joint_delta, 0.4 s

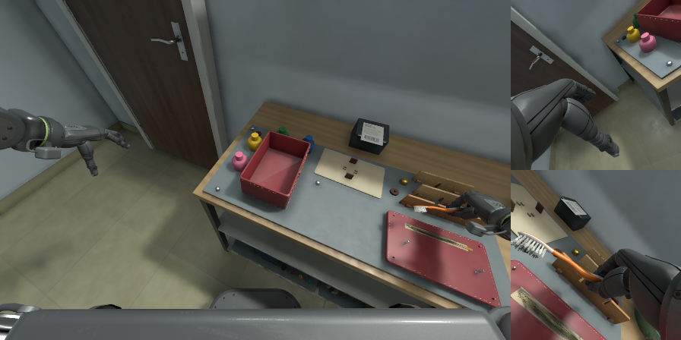R joints 64 119 -95 126 27 -26 71, 338 -522 856, 18 -9 -98, 93 -32 20, 0, tips 13 38 104, 21 41 105, 5 39 104, -8 37 47, -18 35 43. L joints -11 80 23 120 83 -68 7, 441 370 958, 0 0 -100, -94 34 0, 81, tips 13 10 103, 18 -89 104, 3 -90 105, -11 -90 102, -24 -88 86. Torso joints 646. Base. Head 0 52. Camera 126 0 1309, 62 0 -79, 0 -100 0

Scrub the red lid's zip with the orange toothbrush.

R487500506515517522468500t502518492i496490495m499493496r499500499l500500500 B500500500
